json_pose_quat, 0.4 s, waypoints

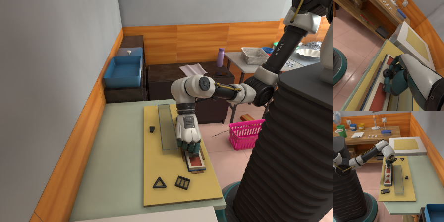R 449 -153 874, 0 0 -100, 34 94 0, 13, tips 18 27 107, 18 65 107, 6 45 63, -10 43 56, -22 42 51. Base. Camera 714 219 1371, -34 -74 -58, -90 43 -2
{"arm": {"position": [0.449, -0.153, 0.874], "rotation": [0.002, -0.172, -0.985, 0.000], "gripper": 0.013, "thumb": [0.018, 0.027, 0.107], "index": [0.018, 0.065, 0.107], "middle": [0.006, 0.045, 0.063], "ring": [-0.010, 0.043, 0.056], "little": [-0.022, 0.042, 0.051]}, "base": [0.000, 0.000, 0.000]}

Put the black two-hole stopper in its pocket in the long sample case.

{"arm": {"position": [0.449, -0.153, 0.873], "gripper": 0.021, "thumb": [0.017, 0.019, 0.107], "index": [0.017, 0.073, 0.108], "middle": [0.006, 0.044, 0.064], "ring": [-0.010, 0.043, 0.057]}}
